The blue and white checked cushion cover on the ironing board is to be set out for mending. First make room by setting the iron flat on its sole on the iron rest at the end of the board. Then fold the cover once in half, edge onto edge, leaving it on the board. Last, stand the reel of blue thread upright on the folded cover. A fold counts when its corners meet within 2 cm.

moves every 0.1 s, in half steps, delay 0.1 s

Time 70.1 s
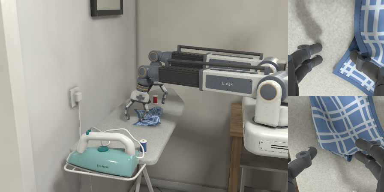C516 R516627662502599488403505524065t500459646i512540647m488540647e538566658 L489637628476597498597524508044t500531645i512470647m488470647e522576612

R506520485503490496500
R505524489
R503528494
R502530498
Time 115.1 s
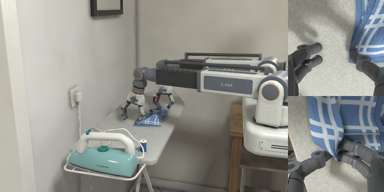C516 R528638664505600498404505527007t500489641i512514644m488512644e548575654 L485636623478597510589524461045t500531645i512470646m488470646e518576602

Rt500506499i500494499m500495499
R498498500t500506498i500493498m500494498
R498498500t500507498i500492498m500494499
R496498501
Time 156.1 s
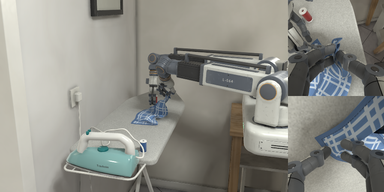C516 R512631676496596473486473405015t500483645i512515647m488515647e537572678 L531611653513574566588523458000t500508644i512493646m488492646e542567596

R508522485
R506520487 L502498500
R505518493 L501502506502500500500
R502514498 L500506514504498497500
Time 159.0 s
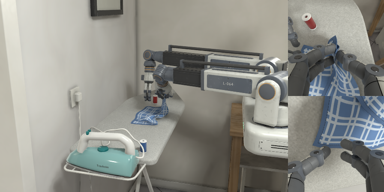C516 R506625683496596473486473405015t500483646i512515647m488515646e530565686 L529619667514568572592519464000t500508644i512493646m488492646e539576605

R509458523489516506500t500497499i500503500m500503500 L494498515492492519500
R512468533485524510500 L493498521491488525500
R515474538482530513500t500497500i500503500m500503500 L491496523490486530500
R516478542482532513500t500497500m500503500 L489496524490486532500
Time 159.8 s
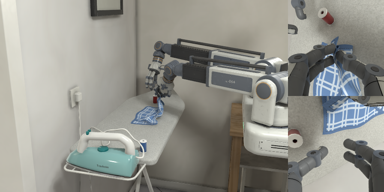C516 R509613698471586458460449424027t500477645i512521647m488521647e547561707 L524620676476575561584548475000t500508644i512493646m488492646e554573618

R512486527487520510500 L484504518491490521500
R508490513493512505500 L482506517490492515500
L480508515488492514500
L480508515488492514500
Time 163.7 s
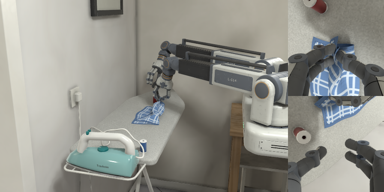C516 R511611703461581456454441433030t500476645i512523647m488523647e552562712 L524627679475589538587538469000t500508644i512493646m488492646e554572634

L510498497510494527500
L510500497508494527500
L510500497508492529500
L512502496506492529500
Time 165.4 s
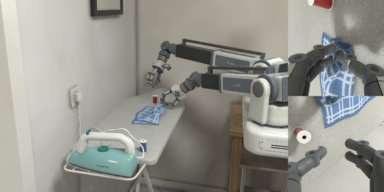C516 R511611703461581456454441433030t500476645i512523647m488523647e552562712 L529632678434564538563576482000t500508644i512493646m488492646e579588631

L490476501
L488470502
L488468504
L484470504502498500500
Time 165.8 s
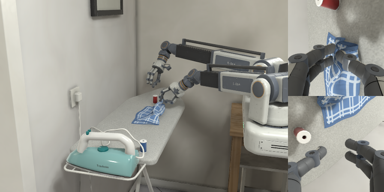C516 R511611703461581456454441433030t500476645i512523647m488523647e552562712 L527627679434564538563576482000t500508644i512493646m488492646e576584632

L479476507504496499500
L473482510508492499500
L469488510510490499500
L467494510510488499500
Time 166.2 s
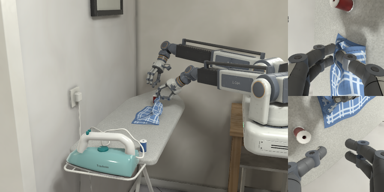C516 R511611703461581456454441433030t500476645i512523647m488523647e552562712 L522624681433563538564576487000t500508644i512493646m488492646e574582634

L467496510510488497500
L471496510510490497500
L475494509510492499500
L484496504
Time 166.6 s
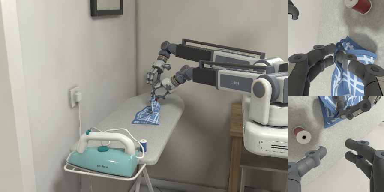C516 R511611703461581456454441433030t500476645i512523647m488523647e552562712 L515623684431562537566575499000t500508644i512493646m488492646e567582638

hold
hold
hold
hold
L504506497
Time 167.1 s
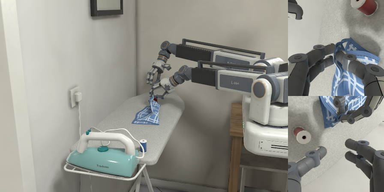C516 R511611703461581456454441433030t500476645i512523647m488523647e552562712 L514623684430562537566575500000t500508644i512493646m488492646e567583638

L507518495
L509524495
L509522495
L509520495
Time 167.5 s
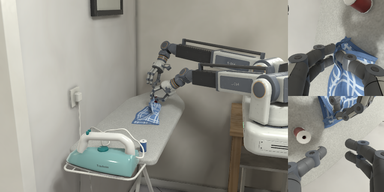C516 R511611703461581456454441433030t500476645i512523647m488523647e552562712 L515628683430562537566575500000t500508644i512493646m488492646e568587638

L511516492
L515512492
L517510490
L517508490
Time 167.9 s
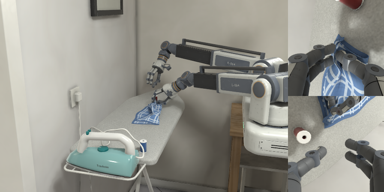C516 R511611703461581456454441433030t500476645i512523647m488523647e552562712 L518631682430561537566575500000t500508644i512493646m488492646e570590636

L517506492
L519504491498500500500
L521502491496502499500
L521500491494504499500
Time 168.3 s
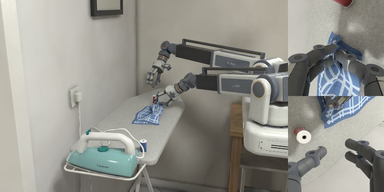C516 R511611703461581456454441433030t500476645i512523647m488523647e552562712 L522633681431562536566575498000t500508644i512493646m488492646e573591635

L519500491494504499500
L519500491494504501500
L517498492496504501500
L511498492
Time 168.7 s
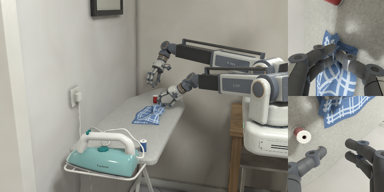C516 R511611703461581456454441433030t500476645i512523647m488523647e552562712 L526634679432564536566575493000t500508644i512493646m488492646e576590634

hold
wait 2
L500494498t500490495i500508496m500510496
Lt500497498i500502498m500504498
L497492496t500504501i500496501m500497500
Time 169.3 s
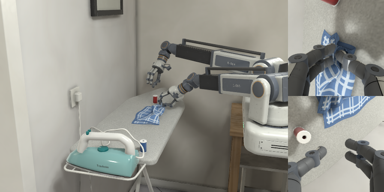C516 R511611703461581456454441433030t500476645i512523647m488523647e552562712 L526634679432564536566575493000t500508644i512493646m488492646e576590634

L497492496t500507501i500494501m500495500
L497492496t500510501i500491501m500491500
Lt500506501i500494501m500494501
L500494498498500498500t500506500i500494500m500494500
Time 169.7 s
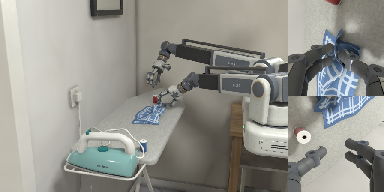C516 R511611703461581456454441433030t500476645i512523647m488523647e552562712 L525633679432564536566574493009t500514645i512488646m488487646e576589633

L500494498t500504500i500495500m500496500
L499494496497502496500t500505500i500495500m500495500
L501494496497502492500t500504500i500496500m500496500
L501494496495502491500t500505500i500495500m500495500
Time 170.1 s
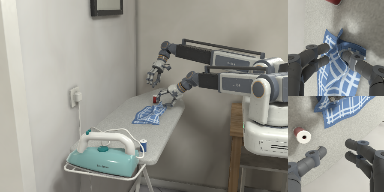C516 R511611703461581456454441433030t500476645i512523647m488523647e552562712 L525632679433566535567573491022t500520645i512481647m488481646e575588634

L499494496495502491500t500504500i500496500m500496500
L501494496495504491500t500505500i500494500m500494500
L503494496497504490500t500504500
L507494495497502492500t500504500i500495500m500495500
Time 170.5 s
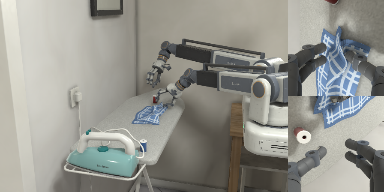C516 R511611703461581456454441433030t500476645i512523647m488523647e552562712 L525632678440572534573567487034t500526645i512475647m488475646e572584634

L511494492t500504500i500496500m500496500
L517494492498500498500
L521496489t500503500i500498500m500498500
L520494487t500503500
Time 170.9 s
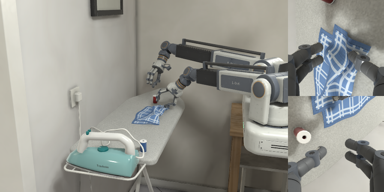C516 R511611703461581456454441433030t500476645i512523647m488523647e552562712 L528631677442574533575565485042t500530645i512471647m488471646e573583633

L520490485t500503501
L520476483
L519464479
L515454478
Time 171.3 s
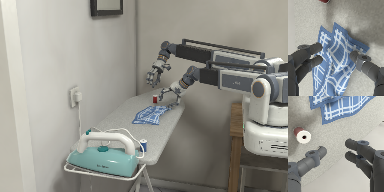C516 R511611703461581456454441433030t500476645i512523647m488523647e552562712 L532628674442574533575565485045t500532646i512470647m488470647e577579630

L511450476502500498500t500499500
L499442480502504488500
L485436482503508475500
L476432483504512467500
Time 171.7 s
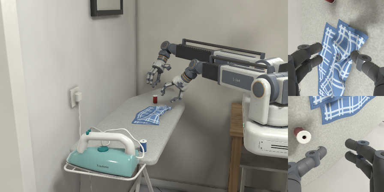C516 R511611703461581456454441433030t500476645i512523647m488523647e552562712 L534619670445576534577562485045t500532646i512470647m488470647e577572626

L472434486503512465500
L476444489504510471500
L483458492503508479500
L491476495503504490500
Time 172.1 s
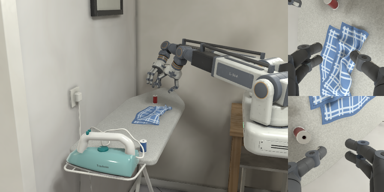C516 R511611703461581456454441433030t500476645i512523647m488523647e552562712 L529606668467585540588544479045t500532646i512470647m488470647e562557622

hold
hold
L502498498500500500500
R501496496500502500500 L499498496
R504498487501512496500 L492498487500502498500
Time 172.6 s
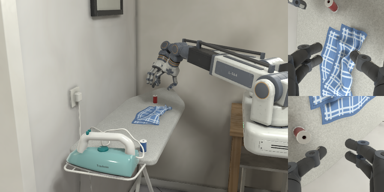C516 R511611703461581456454441433030t500476645i512523647m488523647e552562712 L528604668472586542589540478045t500532646i512470647m488470647e558554621

R509500477503522492500 L483500478497502496500
R512500470502530488500 L471502466497504496500
R512500468502534486500 L462502457497506494500
R512504466504536483500 L455502448495510493500
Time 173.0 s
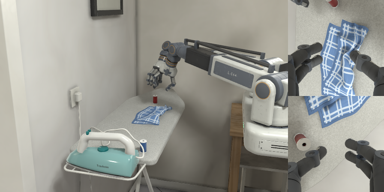C516 R512612699460584464439446442030t500476645i512523647m488523647e555561701 L523605663475588541590537475045t500532646i512470647m488470647e551554616

R512506466504538483500 L448504442495510491500
R512510470504538485500 L446508443495510491500
R511514474504538487500 L446512447495508493500
R511518476505538489500 L447516455497506494500
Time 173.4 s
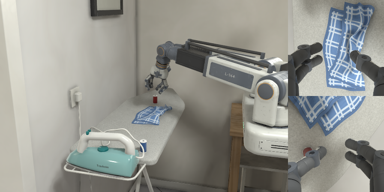C516 R515614693462590477420456460030t500476645i512523647m488523647e557561689 L513606651484591539590530468045t500532646i512470647m488470647e538554608

R509520477505538491500 L449520463497504496500
R509524477505538491500 L449524468
R509526479505538489500 L452526474
R508526483505538489500 L452528476
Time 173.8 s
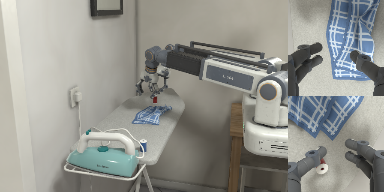C516 R517620689464593491409463483030t500476645i512523647m488523647e558564677 L501611644487591538590527465045t500532646i512470647m488470647e527558603

R508526483505534491500 L452530476
R506532485503522494500 L453530478
R502538488502510498500 L457526482
R501538492 L470520486
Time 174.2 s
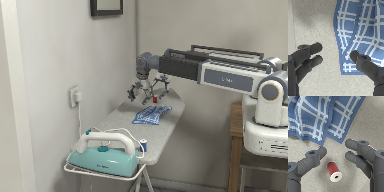C516 R518627686469595500405469501030t500476645i512523647m488523647e558569671 L491618640487591539590527465045t500532646i512470647m488470647e518564600

R501530494 L480510489
R501516496 L491504493
hold
hold
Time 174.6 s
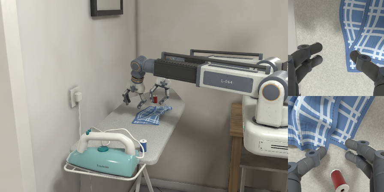C516 R518632685469595500405469502030t500476645i512523647m488523647e558573670 L487621638487591538590527465045t500532646i512470647m488470647e515566599

hold
R502506498
R502516500
R502520500
R502516500
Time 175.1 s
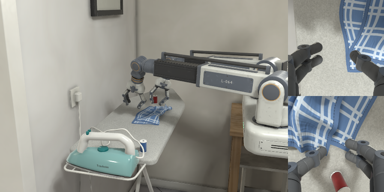C516 R518635685469595500405469502030t500476645i512523647m488523647e558575670 L487621638487591538590527465045t500532646i512470647m488470647e515566599

R500510500
R498506500
R496502503
R494500503
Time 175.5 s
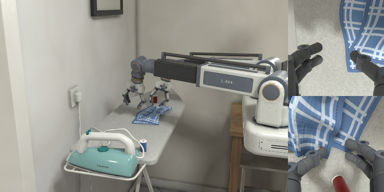C516 R517637685469595500405469502029t500476645i512523647m488523647e557577671 L487621638487591538590528465045t500532646i512470647m488470647e515566599

R487500506
R483500508
R481500511
R481500511
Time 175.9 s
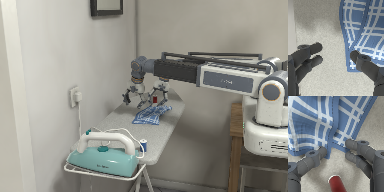C516 R515637687469595500405469502029t500476645i512523647m488523647e554577673 L487621638487591538590528465045t500532646i512470647m488470647e515566599

R481500511t500499501
R481500509
R481500509
R479500509
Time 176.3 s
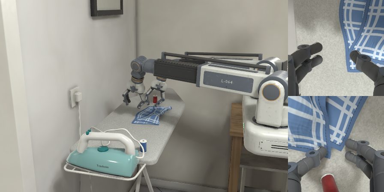C516 R511637689469595500405469502030t500476645i512523647m488523647e551577675 L487621638487591538590528465045t500532646i512470647m488470647e515566599

R479500511
R483500508
R491500505
R496500501
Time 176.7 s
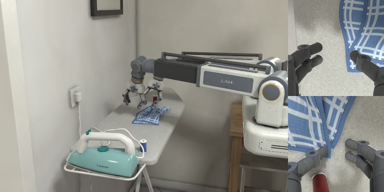C516 R507637691469595500405469502030t500476646i512523647m488523647e547577677 L487621638487591538590528465045t500532646i512470647m488470647e515566599

hold
hold
R498486498 L500508498
R497474496 L500518498
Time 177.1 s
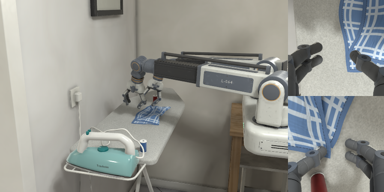C516 R507637691469595500405469502030t500476646i512523647m488523647e547577677 L487621638487591538590528465045t500532646i512470647m488470647e515566599

R492468487496498501500 L502524498
R484470474490496501500 L502522498
R472476459480492505500 L502524498
R463484448474488505500 L502524498
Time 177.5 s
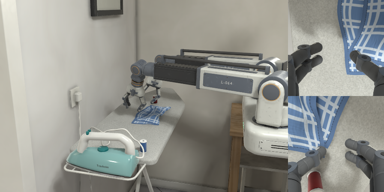C516 R505632688469595497405469501030t500475646i512523647m488523647e545573677 L487626638487591538590527465045t500532646i512470647m488470647e515570599

R460488443471486506500 L502522498
R462490441473486506500 L502518498
R466498444480490505500 L502514500
R471506447488494504500 L502510500
